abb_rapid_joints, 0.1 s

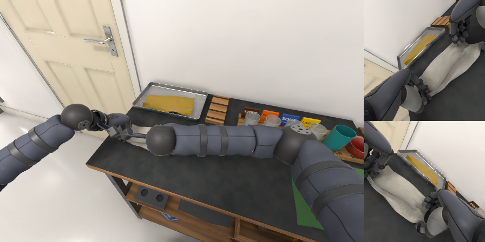R joints 72 3 -89 104 32 -101 97, 471 94 35, 7 0 -100, 100 -5 7, 44, tips 15 17 125, 21 76 125, 4 77 125, -13 77 122, -28 79 109. L joints 25 60 -29 118 53 -66 20, 501 275 23, 2 -1 -100, -93 36 -2, 0, tips 16 -32 123, 22 -46 124, 8 -46 125, -13 -47 122, -28 -49 110. Torso joints 609. Base. Head 7 46. Camera 130 10 522, 69 8 -72, 12 -99 0
T_ROB_R: MoveAbsJ [72.2,3.4,-89.3,103.6,31.9,-100.8,97.0], vmax, fine, tool0;
T_ROB_R: g_MoveTo 44.2;
T_ROB_R: Set_thumb [14.7,17.2,124.7];
T_ROB_R: Set_index [20.8,76.0,124.9];
T_ROB_R: Set_middle [4.1,76.7,125.1];
T_ROB_R: Set_ring [-12.6,76.5,121.6];
T_ROB_R: Set_little [-27.8,78.8,109.4];
T_ROB_L: MoveAbsJ [24.9,60.2,-28.7,118.3,53.4,-65.9,20.0], vmax, fine, tool0;
T_ROB_L: g_MoveTo 0.0;
T_ROB_L: Set_thumb [16.0,-32.2,123.1];
T_ROB_L: Set_index [22.0,-46.4,124.3];
T_ROB_L: Set_middle [7.5,-46.2,125.2];
T_ROB_L: Set_ring [-12.9,-47.3,121.9];
T_ROB_L: Set_little [-27.6,-49.3,109.5];
Set_torso [608.9];
Set_base [0.0,0.0,0.0];
Set_head [6.9,45.8];

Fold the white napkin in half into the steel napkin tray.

T_ROB_R: MoveAbsJ [72.6,2.0,-93.5,105.2,26.7,-102.3,101.1], vmax, fine, tool0;
T_ROB_R: g_MoveTo 44.0;
T_ROB_R: Set_thumb [14.7,17.3,124.7];
T_ROB_R: Set_index [20.7,76.4,125.4];
T_ROB_R: Set_middle [4.3,76.9,124.9];
T_ROB_R: Set_ring [-12.5,75.9,121.4];
T_ROB_R: Set_little [-28.3,78.2,109.5];
T_ROB_L: MoveAbsJ [24.8,60.2,-28.7,118.2,53.4,-65.9,20.0], vmax, fine, tool0;
T_ROB_L: Set_thumb [18.6,-58.8,112.0];
T_ROB_L: Set_index [18.5,-31.4,116.8];
T_ROB_L: Set_middle [5.1,-38.7,120.7];
T_ROB_L: Set_ring [-12.9,-47.8,121.9];
T_ROB_L: Set_little [-27.5,-49.3,109.5];
Set_base [-0.1,0.0,0.0];
